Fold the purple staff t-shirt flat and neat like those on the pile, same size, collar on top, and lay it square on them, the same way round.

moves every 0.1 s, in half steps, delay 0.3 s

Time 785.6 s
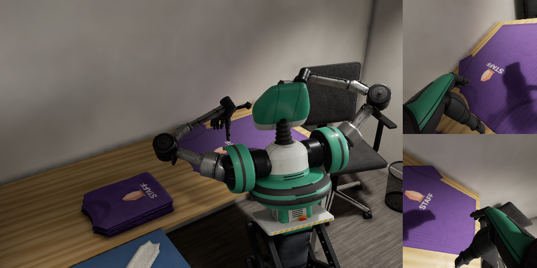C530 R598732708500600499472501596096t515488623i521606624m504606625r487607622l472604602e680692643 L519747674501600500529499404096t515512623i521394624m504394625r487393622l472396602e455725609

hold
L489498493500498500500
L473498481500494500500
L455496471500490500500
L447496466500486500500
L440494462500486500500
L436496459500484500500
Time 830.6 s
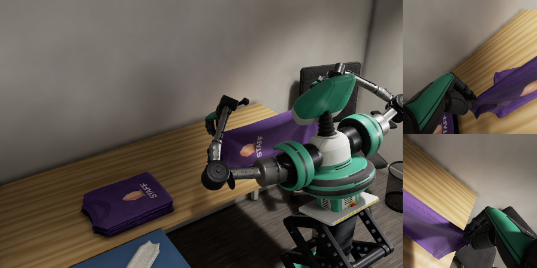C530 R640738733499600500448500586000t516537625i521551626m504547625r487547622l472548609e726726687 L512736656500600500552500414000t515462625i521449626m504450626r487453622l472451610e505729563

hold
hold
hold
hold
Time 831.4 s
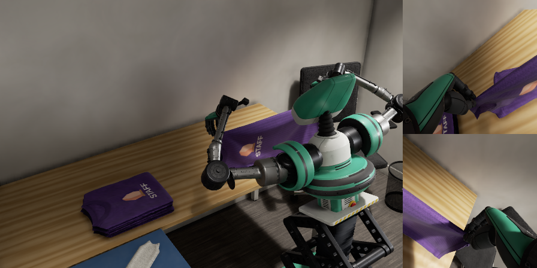C530 R640738733499600500448500586000t516537625i521551626m504547625r487547622l472548609e726726687 L512736656500600500552500414000t515462625i521449626m504450626r487453622l472451610e505729563

hold
R498502504499500498500 L498502504
R496506509 L495506508
R494510513 L493510511499500498500
R492512514497500499500 L492512514
R490512515 L490514515496500498500
R490514518496500498500 L489516516
R488516519 L488518519496500498500
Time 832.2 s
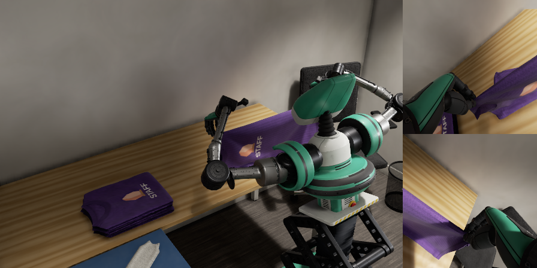C530 R640739734500600499448501586000t516537625i521551626m504547625r487547622l472548609e725725687 L511737657500600499552499414000t515462625i521449626m504450626r487453622l472451610e505729563

R488520519496500498500 L486518520
R489520521 L487520522496500498500
R487520522496500498500 L487522522496500498500
R486524523496500498500 L487524522496500498500
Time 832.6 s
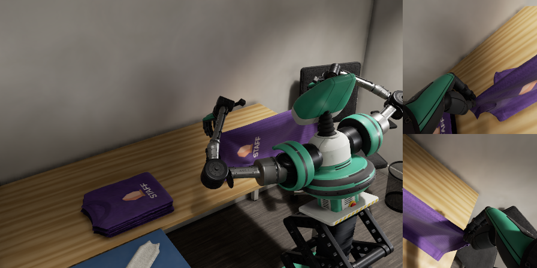C530 R638742738501600497448504586000t516537625i521551626m504547625r487547622l472548609e724722688 L509741661502600497552497414000t515462625i521449626m504450626r487453622l472451610e504729566

R486526523496500498500e481492516 L486524523496500498500
R487526524496500498500e483494515 L486526523495500499500
R487528524496500498500 L486528523495500499500
R487530524495500496500 L486532523495500499500
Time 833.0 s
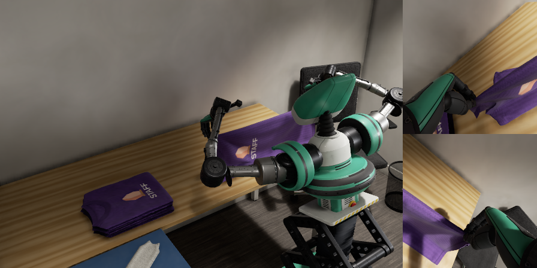C530 R635746742503600494448507585000t516537625i521551626m504547625r487547622l472548609e721719690 L506745665504600495551494414000t515462625i521449626m504450626r487453622l472451610e503730570

R486530523493500497500 L486532523495500496500
R484532524493500497500 L484534524495500496500e498500520
R485534525493500497500 L485534525493500497500
R485536525495500496500 L485534525493500497500
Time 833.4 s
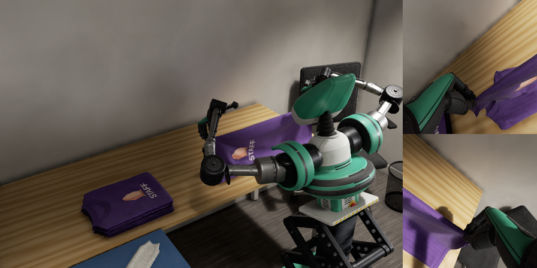C530 R632752747506599491449511585000t516537625i521551626m504547625r487547622l472548609e717717693 L503751670505599491551489415000t515462625i521449626m504450626r487453622l472451610e503731574

R485536525495502496500 L487536524493500497500
R485536525495500496500 L484538524495500496500
R485536525495500499500 L484538524495500496500
R485536525495500499500 L484538524495500496500
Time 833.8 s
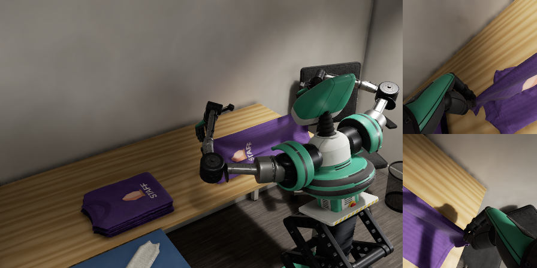C530 R629759752508599486449516584000t516537625i521551626m504547625r487547622l472548609e712714696 L500758675508599486551484415000t515462625i521449626m504450626r487453622l472451610e502731580

R485538525496500498500 L485536525495500499500
R483536526495500496500 L483536526495500499500
R483536526495500496500 L484536528496500498500
R481534527496500498500 L484536528496500498500
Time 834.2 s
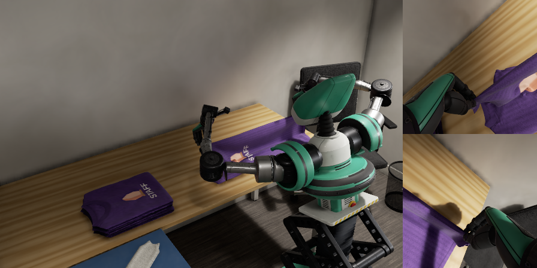C530 R626767757510598482449521584000t516537625i521551626m504547625r487547622l472548609e706712700 L497766680511598482550479416000t515462625i521449626m504450626r487453622l472451610e502733585

R484534528496500498500 L483536526496500498500
R484534528 L483534526496500498500
R484534528496500498500 L483534526496500498500
R483534526 L485534525
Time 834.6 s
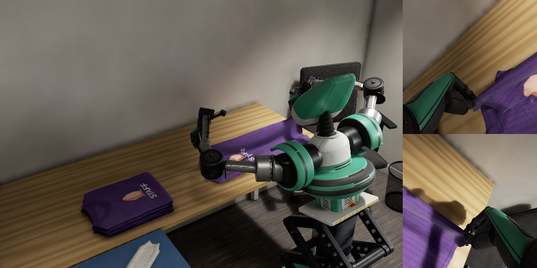C530 R623774762513597478450525583000t516537625i521551626m504547625r487547622l472548609e698712704 L494773685513597479550475417000t515462625i521449626m504450626r487453622l472451610e503735591

R483534526496500498500 L484534524496500500500e507500531
R485532525 L484532524497500499500e507502535
R485530525 L483528526497500499500
R485528525499500498500 L485528525
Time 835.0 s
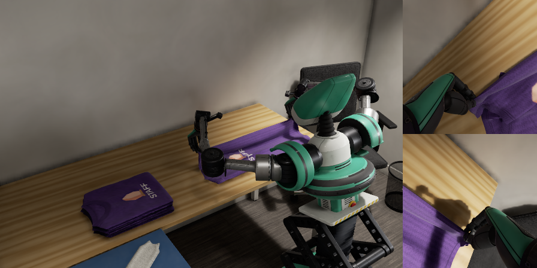C530 R620781768514596476450528582000t516537625i521551626m504547625r487547622l472548609e691713708 L491780691515596476549472417000t515462625i521449626m504450626r487453622l472451610e504738598

R485526525 L485526525497500499500
R485524525 L485526525
R485522525 L485524525500500500500
R485520525 L486520523
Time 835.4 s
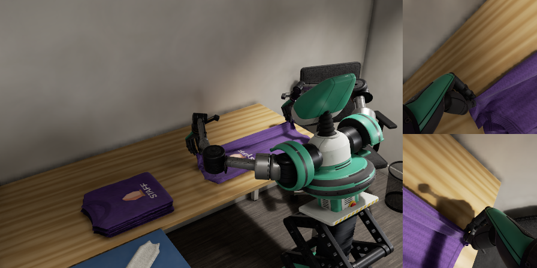C530 R616788773515595474451530581000t516537625i521551626m504547625r487547622l472548609e683716711 L488786696515595474549470418000t515462625i521449626m504450626r487453622l472451610e506739605

R486518523501500502500 L486516523
R486516523 L487516522504500502500
R486514523504500502500 L487514522
R487512522 L486512520504500502500
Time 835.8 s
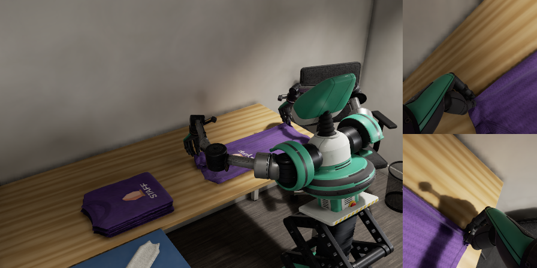C530 R613793778516595473451531581000t516537625i521551626m504547625r487547622l472548609e676719713 L484791701516595473549469418000t515462625i521449626m504450626r487453622l472451610e508741612

R488510519504500502500 L488510519504500502500
R490508518504502502500 L490510518
R490508515504500502500 L490510515502500503500
R492506514504500502500 L492508514504500502500
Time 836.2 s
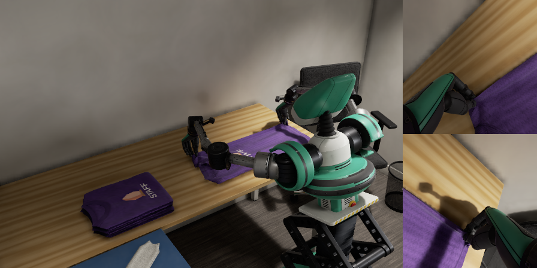C530 R610796783515596475450529582000t516537625i521551626m504547625r487547622l472548609e671723714 L482794706515596475549471418000t515462625i521449626m504450626r487453622l472451610e511742616

R493508511 L493506511
R495504508503500501500
L499500503
hold
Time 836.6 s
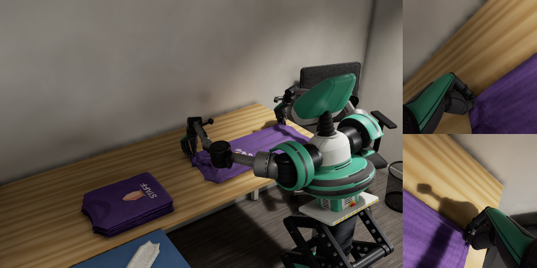C530 R609798786513596477450527582000t516537625i521551626m504547625r487547622l472548609e667726714 L480797709513596477550474417000t515462625i521449626m504450626r487453622l472451610e513743620

hold
hold
hold
hold
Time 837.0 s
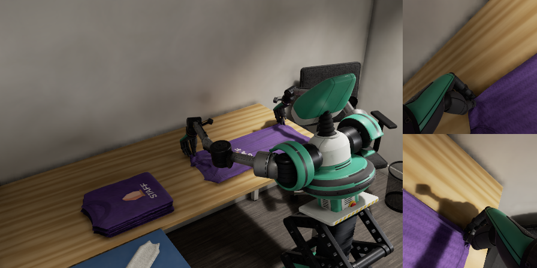C530 R608799787513597478450526583000t516537625i521551626m504547625r487547622l472548609e666726714 L479797710513597478550474417000t515462625i521449626m504450626r487453622l472451610e513743621

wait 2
R500496500t504538480r500501500l500501500 L498498501501500502500
R501496502503500501500t502526488i499489495m500499497r499508501l498507502 L498496501t504472487i499513494m500502497r499492501l498493501
R499494503504500502500t500497499i500513501m500515501r499520502l497520503 L498494501504500502500t501502498i500489501m500488500r499479502l497478502
Rt499475500i500530500m500532501r499530501l499532501 L498494501t500525499i500472500m500470500r498467500l499469501
R498494501504500502500t499468501i499528500m500535500r500526500l501526499 L498496501504500502500t500533500i499471500m500474500r501475500l502472499
R498494501t499473500i499521499m500523499r502514498 L499496503504500502500i499481498r502487498
